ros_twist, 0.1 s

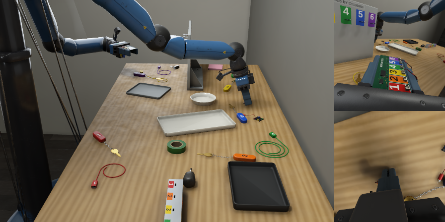R 606 -558 19, 19 -24 -95, -80 -60 -1, 3. L 479 40 142, 0 -100 0, -100 0 0, 37. Base. Camera -595 -1314 617, 63 65 -42, 72 -70 -1

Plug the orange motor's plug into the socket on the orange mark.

right_twist: {linear: {x: 0.020, y: 0.011, z: 0.046}, angular: {x: 0.18, y: -0.20, z: 0.08}}
right_gripper: {position: 0.000}
left_twist: {linear: {x: 0.000, y: 0.000, z: 0.000}, angular: {x: 0.00, y: 0.00, z: 0.00}}
left_gripper: {position: 0.026}
cmd_vel: {linear: {x: 0.000, y: 0.000}, angular: {z: 0.00}}
